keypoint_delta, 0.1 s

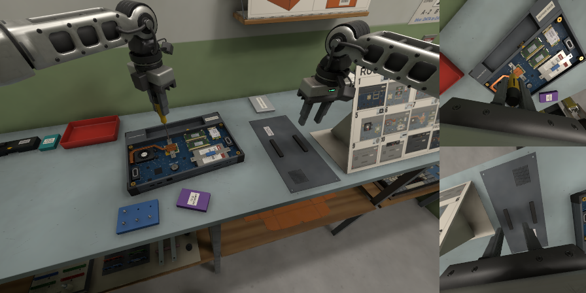R 262 328 420, 0 100 0, -98 0 -20, 40. L -166 298 431, 0 100 0, 83 0 -56, 21. Base. Camera 1306, 0 72 69, 100 0 0

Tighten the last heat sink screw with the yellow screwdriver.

R500500500 L499502499479500509528500498 B500500500
